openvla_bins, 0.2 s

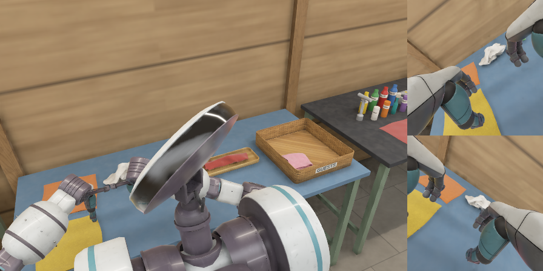R -282 259 1357, 4 84 54, -38 -49 79, 60, tips 21 18 153, 30 98 155, 6 98 154. L -446 303 1306, 5 83 55, 39 49 -78, 60, tips 21 -18 153, 30 -98 154, 6 -98 155. Base. Camera 1898, -4 -84 -55

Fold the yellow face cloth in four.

128 128 128 128 128 128 129 128 128 128 128 128 128 128 128 128 128 128 128 128 128 128 129 128 128 128 128 128 128 128 128 128 128 155 128
